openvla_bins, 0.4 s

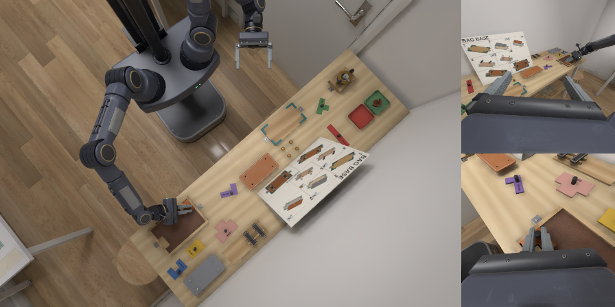R -196 258 1204, 76 2 65, 6 99 -10, 12. L 89 -342 1000, 1 99 13, -100 0 4, 110. Base. Camera 1256, 1 -10 -100

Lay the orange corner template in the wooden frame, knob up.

128 128 132 128 128 128 0 128 128 128 128 128 128 255 128 128 128
